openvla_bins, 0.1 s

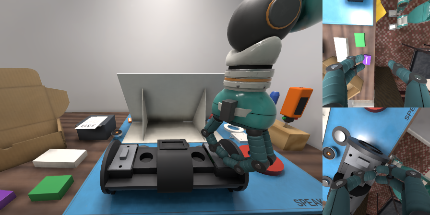R 134 109 223, 1 95 32, 54 26 -80, 0, tips 0 -9 129, 12 8 130, -12 5 129. L -297 59 138, 0 95 32, 1 32 -95, 53, tips 0 36 146, 12 -35 146, -12 -34 147. Base. Head -9 19. Camera 1085, 0 -95 -32

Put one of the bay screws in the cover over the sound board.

127 129 128 128 128 128 0 128 128 128 128 128 128 128 128 128 128 128 128 128 128 128 108 128 128 128 128 128 128 128 128 128 128 128 128 128 128
